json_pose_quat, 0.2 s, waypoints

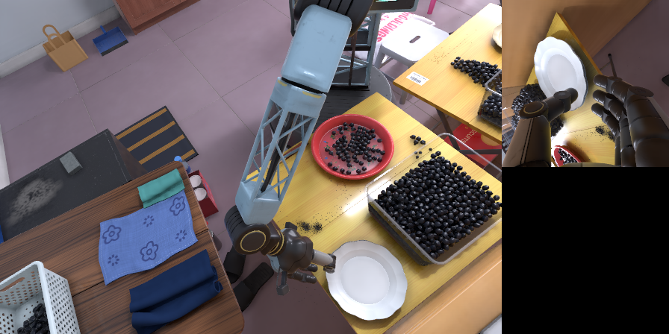R 866 39 60, 0 55 -84, 0 -84 -55, 26, tips 0 -26 176, 30 23 178, 0 24 178, -30 24 178. Camera 1063 55 896, -48 -27 -84, -22 96 -18
{"arm": {"position": [0.866, 0.039, 0.060], "rotation": [0.284, -0.959, -0.002, 0.001], "gripper": 0.026, "thumb": [0.000, -0.026, 0.176], "index": [0.030, 0.023, 0.178], "middle": [0.000, 0.024, 0.178], "ring": [-0.030, 0.024, 0.178]}}

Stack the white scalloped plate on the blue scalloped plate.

{"arm": {"position": [0.867, 0.013, 0.108], "rotation": [0.291, -0.957, -0.002, 0.002], "thumb": [0.000, -0.026, 0.175]}}
